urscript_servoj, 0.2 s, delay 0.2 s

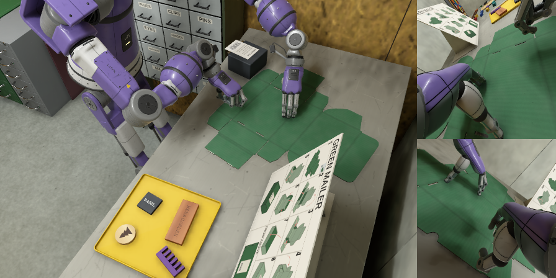R joints 63 10 -86 104 8 -98 91, 395 78 37, 5 0 -100, 100 -8 5, 28, tips 16 17 110, 16 77 110, 7 44 74, -10 40 66. L joints 84 38 -97 56 129 -45 -76, 558 192 14, 3 -3 -100, -35 94 -3, 96, tips 15 12 123, 21 -106 124, 4 -107 125, -13 -107 122. Torso joints 505. Base. Camera 799 -704 914, -35 53 -77, 87 50 -5
servoj([1.0931, 0.1681, -1.5084, 1.8127, 0.1433, -1.7037, 1.5833]) # right
rq_move(180) # right
set_thumb([0.016, 0.017, 0.110]) # right
set_index([0.016, 0.077, 0.110]) # right
set_middle([0.007, 0.044, 0.074]) # right
set_ring([-0.010, 0.040, 0.066]) # right
servoj([1.4689, 0.6592, -1.6869, 0.9748, 2.2466, -0.7794, -1.3180]) # left
rq_move(0) # left
set_thumb([0.015, 0.012, 0.123]) # left
set_index([0.021, -0.106, 0.124]) # left
set_middle([0.004, -0.107, 0.125]) # left
set_ring([-0.013, -0.107, 0.122]) # left
set_torso([0.505])
set_base([0.000, 0.000, 0.0000])

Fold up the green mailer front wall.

servoj([1.0626, 0.0462, -1.5598, 1.7101, 0.0856, -1.7355, 1.6480]) # right
rq_move(174) # right
set_thumb([0.016, 0.016, 0.108]) # right
set_index([0.016, 0.078, 0.107]) # right
set_middle([0.006, 0.044, 0.074]) # right
set_ring([-0.010, 0.040, 0.067]) # right
servoj([1.4494, 0.6302, -1.6988, 0.9296, 2.2418, -0.7998, -1.3337]) # left
rq_move(21) # left
set_thumb([0.017, -0.006, 0.128]) # left
set_middle([0.007, -0.086, 0.128]) # left
set_torso([0.504])
set_base([0.000, 0.000, 0.0001])
